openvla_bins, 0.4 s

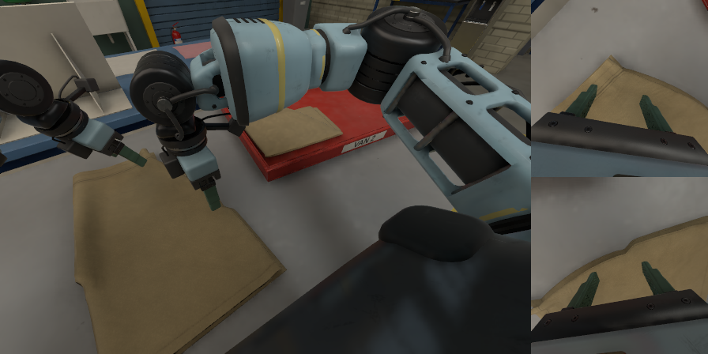R -125 27 395, 1 67 75, 59 60 -54, 76. L -332 -50 454, 12 35 93, 93 29 -24, 76. Base. Head -31 48. Camera 376, 0 -67 -74

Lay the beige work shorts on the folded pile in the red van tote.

128 128 128 128 128 128 176 126 168 88 117 146 154 176 128 128 128 128 128
